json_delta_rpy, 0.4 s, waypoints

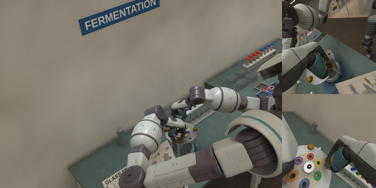R 674 -18 211, 1 1 -100, 99 16 1, 8, tips 22 39 153, 23 79 154, 9 56 79. L 560 101 211, 1 -1 -100, 21 98 -1, 9, tips 21 -37 153, 24 -79 155, 9 -54 80. Base. Camera -386 929 1378, 70 -46 -55, -61 -78 -12

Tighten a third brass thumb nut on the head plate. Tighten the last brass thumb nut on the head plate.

{"right": {"position": {"x": 0.7, "y": 0.8, "z": -0.7}, "rotation": {"roll": -0.6, "pitch": -0.1, "yaw": 12.6}, "grip": 0.10, "thumb": {"thumb_x": 1.5, "thumb_y": -2.6, "thumb_z": 0.4}, "index": {"index_x": 0.0, "index_y": 0.9, "index_z": -0.1}, "middle": {"middle_x": 0.0, "middle_y": 1.1, "middle_z": -0.5}}, "left": {"position": {"x": -0.5, "y": 0.5, "z": 4.5}, "rotation": {"roll": 0.2, "pitch": 0.3, "yaw": 13.0}, "grip": 0.08, "thumb": {"thumb_x": -0.6, "thumb_y": 0.6, "thumb_z": -0.2}, "index": {"index_x": -0.2, "index_y": -1.0, "index_z": 0.0}, "middle": {"middle_x": 0.0, "middle_y": 0.0, "middle_z": 1.6}}, "base": {"forward": 0.0, "left": -0.1, "turn_left": 0.0}}
